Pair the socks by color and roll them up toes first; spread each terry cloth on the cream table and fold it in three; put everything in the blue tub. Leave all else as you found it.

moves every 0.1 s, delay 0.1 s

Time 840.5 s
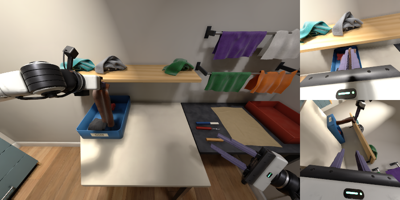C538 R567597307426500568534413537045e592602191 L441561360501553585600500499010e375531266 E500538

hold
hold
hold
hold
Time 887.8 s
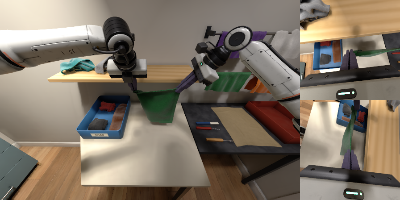C538 R533566354453584528501469595003e605549286 L481564356499584553600500502003e412514292 E500538

hold
hold
hold
hold
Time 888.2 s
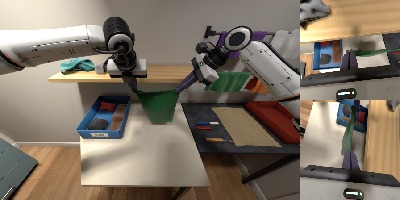C538 R533566354453584528501469595003e605549286 L481564356499584553600500502003e412514292 E500538

hold
hold
hold
hold
R498495499502501498500 L499502498501502500500
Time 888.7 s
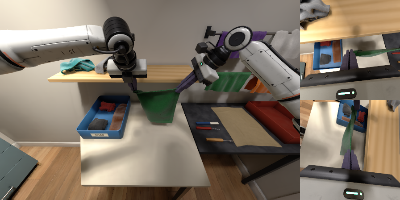C538 R533566354453584528501469595003e605549286 L481564356499584553600500502003e412514292 E500538

R496489498503501496500 L497505495502506500500
R492482496505502495500 L495508492504509500500
R490478495507503493500 L495510490505511499500
R490477495507503492500 L496511489505512499500
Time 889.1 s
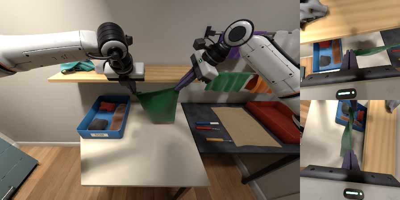C538 R531562354458585532502465594003e604546287 L480566354504582556600500494003e407516290 E500538

R490478495507503493500 L497511489505513500500
R490479496507503493500 L498510490505513500500
R490479496507504492500 L499509491505513499500
R490480496507504493500 L499509492505513499500e478509486
